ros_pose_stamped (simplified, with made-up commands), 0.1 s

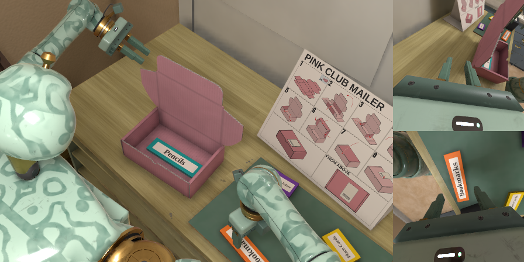R 355 -276 110, 1 0 -100, 96 -29 1, 71. L 611 282 181, 23 -83 -51, -96 -27 0, 30. Base. Camera -123 -482 1118, 50 38 -78, 61 -79 0
right_pose: {position: {x: 0.3548, y: -0.2763, z: 0.1102}, orientation: {x: 0.803, y: 0.597, z: 0.003, w: 0.002}}
right_gripper: {position: 0.0708}
left_pose: {position: {x: 0.6111, y: 0.2820, z: 0.1814}, orientation: {x: 0.693, y: -0.523, z: 0.395, w: 0.300}}
left_gripper: {position: 0.0304}
base: {forward: 0.0000, left: 0.0000, turn_left: 0.000}

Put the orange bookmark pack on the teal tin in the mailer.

right_pose: {position: {x: 0.3553, y: -0.2763, z: 0.0978}, orientation: {x: 0.803, y: 0.597, z: 0.002, w: 0.002}}
right_gripper: {position: 0.0678}
left_pose: {position: {x: 0.6112, y: 0.2821, z: 0.1814}, orientation: {x: 0.693, y: -0.523, z: 0.395, w: 0.300}}
base: {forward: 0.0000, left: 0.0002, turn_left: 0.000}
